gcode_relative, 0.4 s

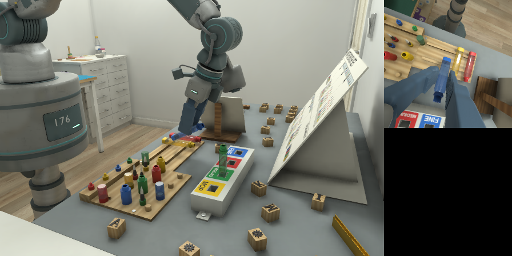R 608 17 87, -37 6 -93, -1 100 7, 21. Base. Camera 915 -613 336, -40 85 -34, 91 42 -2

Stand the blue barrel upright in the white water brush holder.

G91 G1 X39.2 Y3.4 Z8.1 A-1.4 B-24.1 C0.0 S15.0
